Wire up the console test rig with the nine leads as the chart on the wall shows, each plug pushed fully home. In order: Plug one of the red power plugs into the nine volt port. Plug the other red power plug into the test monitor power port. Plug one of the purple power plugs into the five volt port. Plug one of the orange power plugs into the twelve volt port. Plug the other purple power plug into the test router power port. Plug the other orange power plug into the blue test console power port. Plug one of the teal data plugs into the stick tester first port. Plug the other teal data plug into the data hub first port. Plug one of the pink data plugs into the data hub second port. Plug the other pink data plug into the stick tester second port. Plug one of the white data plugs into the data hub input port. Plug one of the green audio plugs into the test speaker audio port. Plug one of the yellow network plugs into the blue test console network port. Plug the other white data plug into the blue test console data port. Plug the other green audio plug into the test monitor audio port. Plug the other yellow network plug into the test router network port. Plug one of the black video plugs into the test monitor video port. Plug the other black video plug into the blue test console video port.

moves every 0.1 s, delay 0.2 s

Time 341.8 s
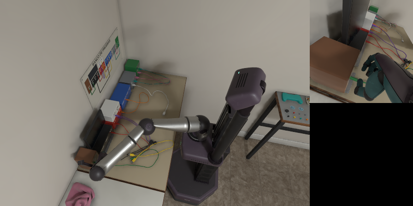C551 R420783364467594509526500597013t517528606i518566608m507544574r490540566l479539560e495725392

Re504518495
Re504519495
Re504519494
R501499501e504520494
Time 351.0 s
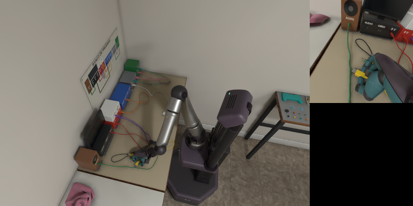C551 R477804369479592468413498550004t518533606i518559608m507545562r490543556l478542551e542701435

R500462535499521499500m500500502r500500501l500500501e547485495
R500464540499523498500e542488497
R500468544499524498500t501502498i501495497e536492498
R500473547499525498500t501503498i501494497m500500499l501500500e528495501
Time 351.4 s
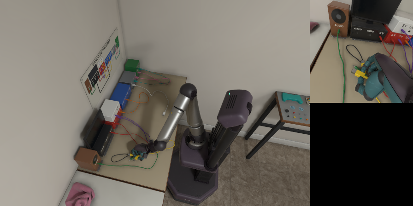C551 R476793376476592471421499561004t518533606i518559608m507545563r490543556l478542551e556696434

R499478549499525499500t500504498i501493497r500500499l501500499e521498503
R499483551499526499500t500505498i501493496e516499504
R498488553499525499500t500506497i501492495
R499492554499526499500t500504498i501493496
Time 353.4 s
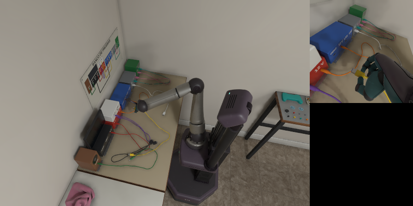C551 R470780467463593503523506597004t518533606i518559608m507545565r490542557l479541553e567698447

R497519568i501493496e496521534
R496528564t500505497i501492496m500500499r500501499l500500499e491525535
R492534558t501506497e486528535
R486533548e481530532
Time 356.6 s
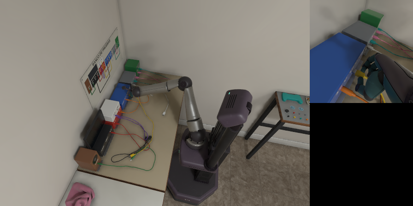C551 R454796511463593503512501599004t518533606i518559608m507545565r490542557l479542552e555718471

Rt501511494i502488492
Rt502515492i503484490
R500499499499500501500t502513493i503486491m500501499r500500499l500501499
R499499499498501501500t502514493i504484491m500501498
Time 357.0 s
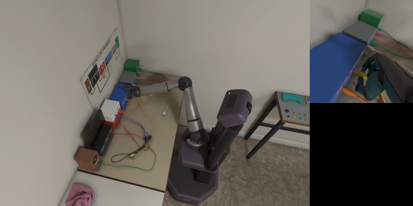C551 R454796511463593503512501599004t518533606i518559608m507544565r490542558l478541553e555718471

R497499499t502517491i503481488r500501498
R497499500499501500500t503520488i505479486
R495499499500501500500t503523485i505477482m500500499
R494499499500502500500t504526483i506475480l500500499
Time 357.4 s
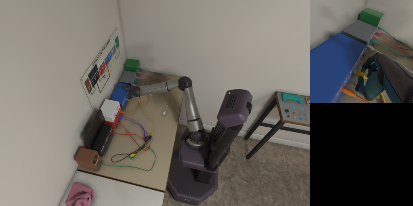C551 R454796511462593502513503599004t517533606i518559608m507545564r490543557l478542552e555718471

R493498499t505528480i507473477
R493499499500502500500t505529478i507472475
R493498499500502500500
R492498499500502500500t505529479
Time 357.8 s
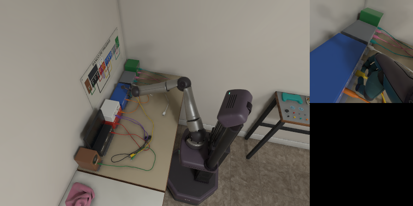C551 R453796511463593503515503599004t517534606i518559608m507545563r490543556l478542551e553719471

R491498499500502501500
R490498499500502501500
R489498499500502501500
hold
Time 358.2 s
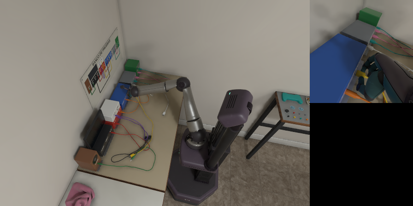C551 R452796511463593504518503598003t515535606i518560609m507545563r490543556l478542551e552719471

R493499499500501500500
hold
hold
hold
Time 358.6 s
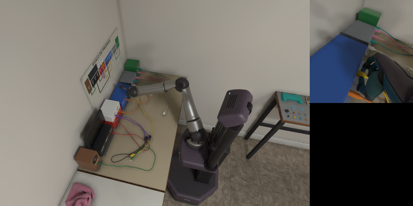C551 R451796511463593505520503598003t515535606i518560609m507545563r490543556l478542551e550720471

hold
hold
hold
hold
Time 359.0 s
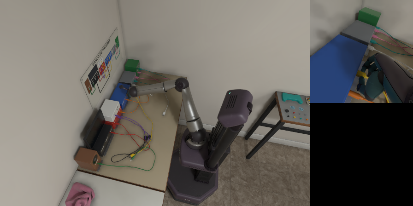C551 R451796511463593505521503598003t515535606i518560609m507545563r490543556l478542551e550720471

hold
R498499499497494501500e509504508
R501499500494490502500t506522486i506476482
R502500500494490502500t502508496i502490495
Rt499499500i500501500
Rt499497500i500504500
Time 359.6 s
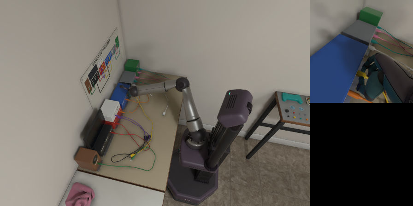C551 R451795511462592502517505598003t516534606i518560608m507545563r490543556l478542551e552721472

Rt499495500i499506500
hold
Rt500498500m500499503r500499502l500499501
Rt501500500m500499506r500500503
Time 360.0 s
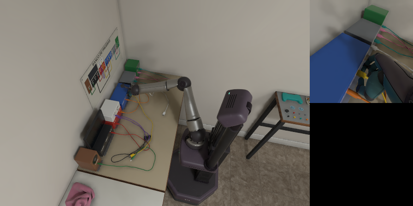C551 R451796511461592497511508599008t515531607i518563608m507545563r490543556l478542551e554721474

R503497499i500499500r500500504l501498505
R512490495500499500500t502500500m500500506r500500504l501500504
R523482491500496500500m500500505r500497504l501499503
R535479485500490500500m500500504r500497504l500500502
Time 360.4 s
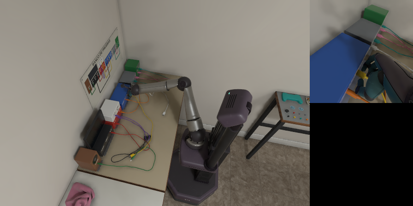C551 R451796511461592496511509599011t516529607i517566608m507544568r490543559l478540553e555721474

R544483481501483500500t501497500i500503500r500498503e553476488
R549489478502477500500t500497500m500500501l500500502e561479487
R551494476502475500500i500502499m500500501r500500502e564484487
R551496475502474500500l500500502e564489485
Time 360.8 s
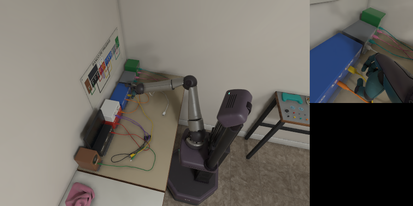C551 R458791508461592494505508599010t517529607i517565608m507544573r490540564l478540556e565714470

R551498475501474500500e565495487
R551498475501474500500l501500501e567504490
R551498475501474500500l501499501e569513494
R551498475501474501500e572524498
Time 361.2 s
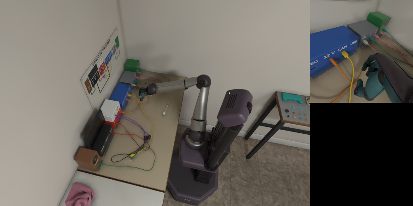C551 R476789500465592485475506597014t517526607i517567607m507544574r490540566l478540559e586710466

R549498475501474501500e573538505
R538499477500478501500e567564525
R528498484500484501500e555592543
R520498491500490501500e539595544
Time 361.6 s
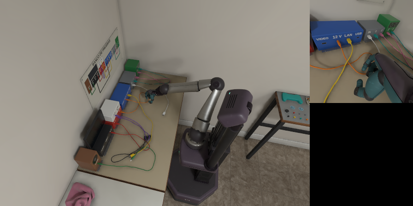C551 R491789493469593478452505587014t517526607i517567607m507544574r490540566l479539559e608715464

R517498496501493501500e527577530
R515498495501493500500e517557518
R514499493501493500500e512551513
R516500491500491500500e510560514
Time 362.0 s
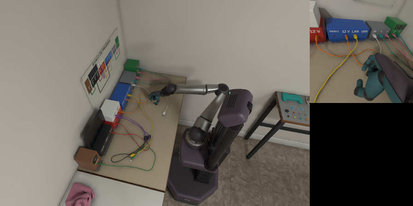C551 R501788487472592473436503577014t517526607i517567607m507544574r490540566l479539560e623742476

R526501487500486500500e509584514
R536501482501481500500
R544505479501477501500e503612502
R546511477501476501500e495611495
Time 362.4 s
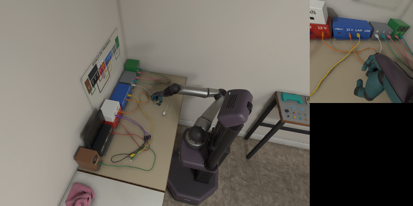C551 R507788485475593472429502570014t517526607i517567607m507544574r490540566l479539560e627761481

R539521480501478501500e487604491
R530527485501482500500e485583486
R517523490500488500500e490553488
Re494528493
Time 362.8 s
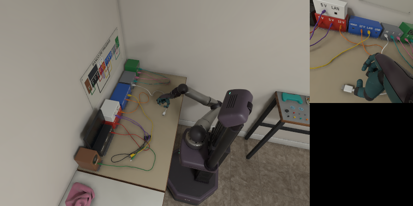C551 R521791478481593468414500551015t517526607i517567607m507544574r490540566l479539560e628795480

hold
hold
hold
hold
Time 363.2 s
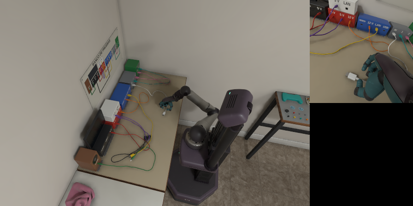C551 R525796476484593466409500542015t517526607i517567607m507544574r490540566l479539560e625809477

hold
R500500500
R500501500
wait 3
R497505493501500500500e497506499
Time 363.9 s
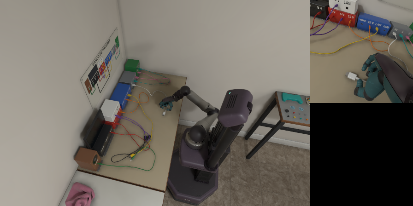C551 R525797476484593466409500542015t517526607i517567607m507544574r490540566l479539560e625809477

R497506492
hold
hold
R499500499
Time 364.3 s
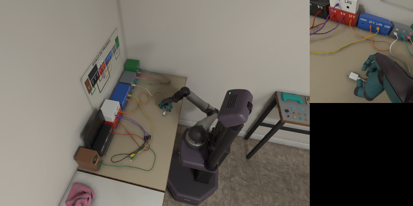C551 R525798475484593466409500542015t517526607i517567607m507544574r490540566l479539560e625810477

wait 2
Rt500505500i500495501
R500500499
Ri501495500
Ri501494500
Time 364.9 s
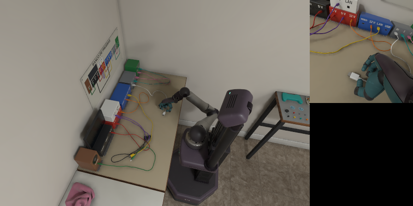C551 R525798474484593466409500542011t517528607i517565608m507544574r490540566l479539560e624811476

Rt501501500i501494500
Rt500502500i500495500
Rt500503500i500494500
Rt500504500i501494500
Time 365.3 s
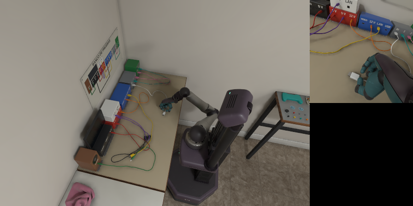C551 R525798474484593466409500542004t518532607i519558608m507544574r490540566l479539560e625811476

Rt500504499i501495499
Rt500504500
Rt500503500
Rt500503500
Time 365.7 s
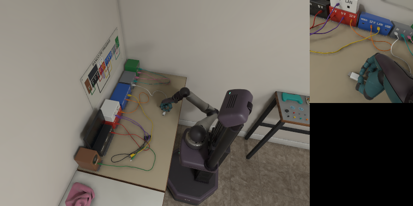C551 R525798474484593466409500542000t518536606i519552608m507544574r490540566l479539560e625811476

Rt500504500
Rt500505500
Rt500501499i500498499
Rt500502498i500497498m500500498r500501498l500501498
Rm500500497r500500497l500500498
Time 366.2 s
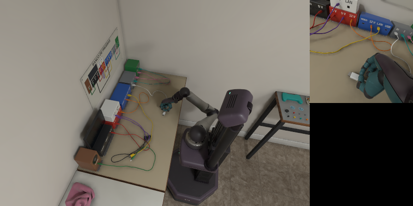C551 R525798474484593466409500542000t517540607i519552608m507544574r490540566l479539560e625811476

Rm500500497r500500497l500500497
R499500499m500500497r500500497l500500498
R497500494m500500497l500501498
R495501489r499501498
R493500485
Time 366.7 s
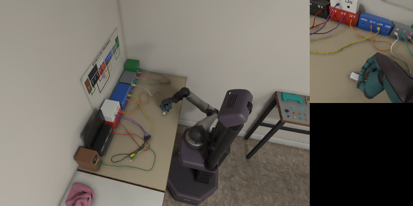C551 R525798474484593466409500542000t517540606i519551607m507544570r491540563l479539556e625811476

R493500484
R495500487t501499500i500502500m500500501r500500501l501500501
Rt500492500i499510500m499499503r500500502l501499502
R499500497t500488500i498514500m499500505r500499503l501498503
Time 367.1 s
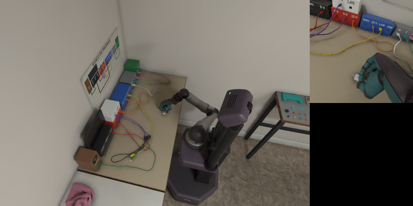C551 R523799470484593466409500542000t517540606i519551607m507544568r490541561l478540555e624810477

Rt500489501i498512500m500500505r500499503l500499503
Rt500494500m500500502r500500502
Rm500500501r500500502
hold
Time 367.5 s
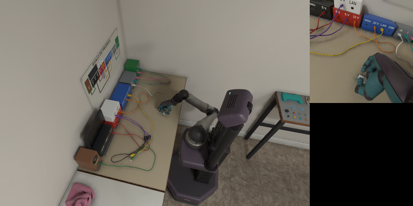C551 R522799469484593466409500542010t517529607i518564607m506543573r490540564l479538558e624809478

Rr500500501
hold
hold
R501504501500501501500
R501505502
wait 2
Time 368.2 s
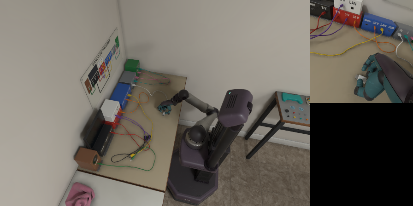C551 R522799469484593466409500542013t517527606i517566607m506543574r490540566l479539559e624810477

hold
hold
Rt500505500i500495500
hold
hold
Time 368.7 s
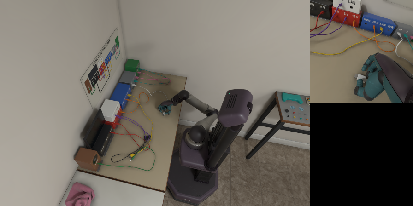C551 R522800469483593466409499542013t517527606i517566607m506543574r490540566l479539559e624811476

Rt500502500i501495500
Ri501495500
Rt500502500i500495500
Rt500503500i500495500
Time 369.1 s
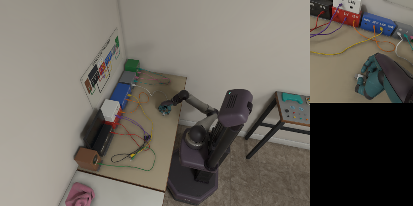C551 R522800469483593466409499542004t517532606i518560608m506543574r490540566l479539559e624811476

Rt500503500i500495500
Rt500503500i501495500
Rt500503500i501496500
Rt500503500
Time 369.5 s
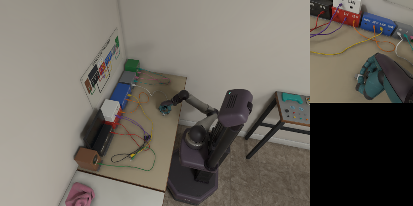C551 R522800469483593466409499542000t517535607i519554608m506543574r490540566l479539559e624811476

R500501499t500503500
Rt500504500
Rt500505500
Rt500501499i500498499
